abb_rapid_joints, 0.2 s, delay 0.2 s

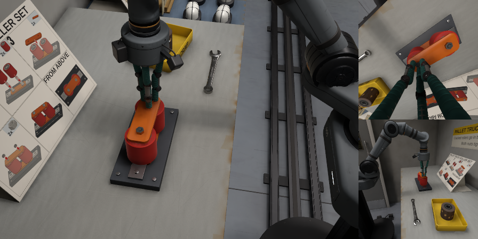R joints 40 -49 32 80 -22 80 -23, 586 -40 126, 0 0 -100, -15 99 0, 16. Torso joints 724. Base. Camera 408 599 757, 11 -67 -73, -99 -17 1
MoveAbsJ [40.3,-48.7,31.7,80.4,-22.5,80.0,-23.3], vmax, fine, tool0;
g_MoveTo 15.9;
Set_torso [723.6];
Set_base [0.0,0.0,0.0];

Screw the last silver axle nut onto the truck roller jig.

MoveAbsJ [39.5,-47.7,31.7,80.7,-22.6,79.8,31.6], vmax, fine, tool0;
g_MoveTo 10.1;
Set_base [0.0,-0.2,0.0];
